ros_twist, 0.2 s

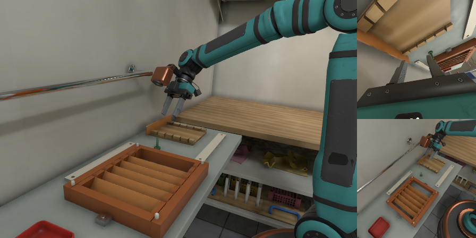R 634 17 92, -2 58 -81, -99 13 12, 52. Camera 96 704 345, 56 -77 -30, -80 -60 6

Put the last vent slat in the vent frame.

twist: {linear: {x: 0.097, y: -0.064, z: 0.014}, angular: {x: -0.22, y: -0.22, z: 0.64}}
gripper: {position: 0.052}
